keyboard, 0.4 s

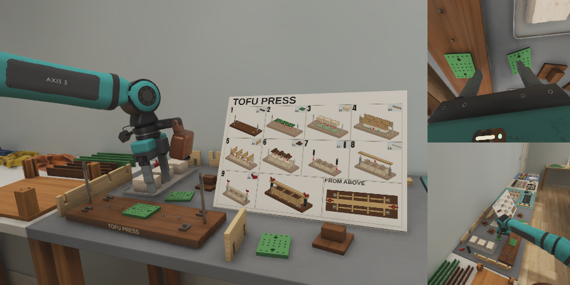R -161 270 781, 12 99 -5, 28 1 96, 76. Base. Camera 1185, -2 22 98, 100 7 0

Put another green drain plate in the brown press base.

> d15 f18 w35 i2 q5 j5
